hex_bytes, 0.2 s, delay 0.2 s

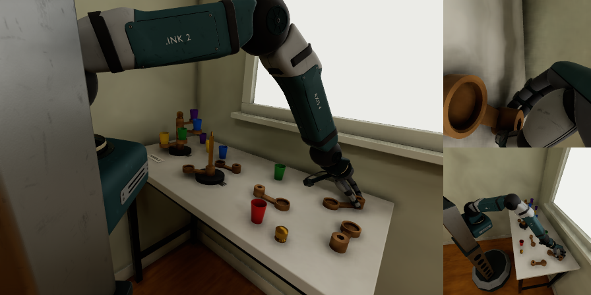R 444 345 567, 58 77 -28, 44 0 90, 28, tips 16 23 124, 21 66 125, 4 67 125. Base. Camera 367, 2 33 94, 100 -6 0

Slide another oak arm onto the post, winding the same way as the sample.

7F57E16AE7DC8017D4DDF800800800800800800800800800800800800
